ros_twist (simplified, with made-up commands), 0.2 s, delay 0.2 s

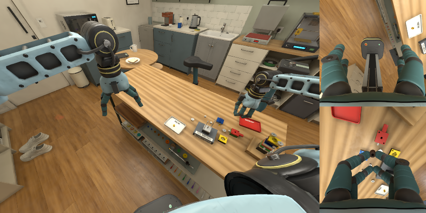R 343 -583 144, 0 1 -100, -80 60 1, 8, tips 18 -12 131, 19 12 131, -19 8 129, -19 -6 129. L 457 -2 312, 0 0 -100, 0 -100 0, 112, tips 19 66 131, 19 -66 131, -19 -66 131, -19 66 131. Base. Camera 129 -31 607, 66 -25 -71, -35 -94 0

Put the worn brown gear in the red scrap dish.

right_twist: {linear: {x: -0.031, y: -0.194, z: -0.120}, angular: {x: -0.03, y: 0.01, z: -0.06}}
right_gripper: {position: 0.000}
right_thumb: {thumb_x: 0.000, thumb_y: 0.000, thumb_z: 0.000}
right_index: {index_x: 0.000, index_y: 0.008, index_z: 0.005}
right_middle: {middle_x: 0.000, middle_y: 0.012, middle_z: 0.002}
right_ring: {ring_x: 0.000, ring_y: -0.017, ring_z: 0.007}
left_twist: {linear: {x: 0.000, y: 0.000, z: 0.000}, angular: {x: 0.00, y: 0.00, z: 0.00}}
left_gripper: {position: 0.112}
left_thumb: {thumb_x: 0.000, thumb_y: 0.000, thumb_z: 0.000}
left_index: {index_x: 0.000, index_y: 0.000, index_z: 0.000}
left_middle: {middle_x: 0.000, middle_y: 0.000, middle_z: 0.000}
left_ring: {ring_x: 0.000, ring_y: 0.000, ring_z: 0.000}
cmd_vel: {linear: {x: 0.000, y: 0.000}, angular: {z: 0.00}}
